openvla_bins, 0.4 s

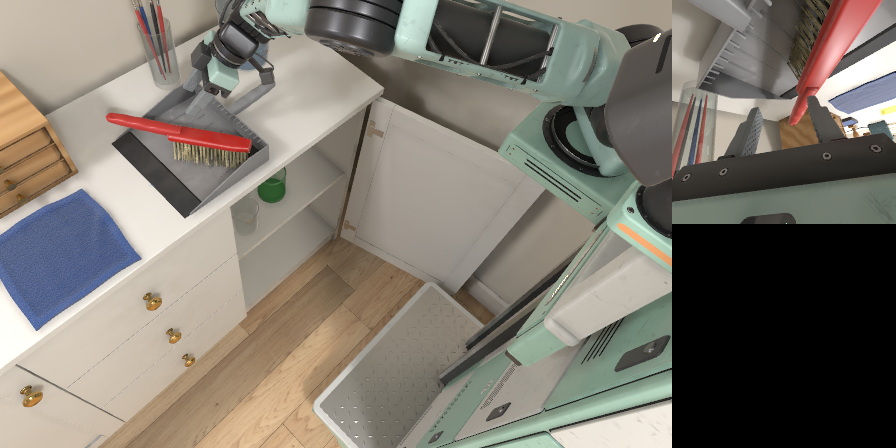R -279 -246 932, -67 48 57, 22 86 -46, 56. Camera 1621, 11 -50 -86

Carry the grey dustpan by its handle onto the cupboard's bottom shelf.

164 112 153 127 87 90 129
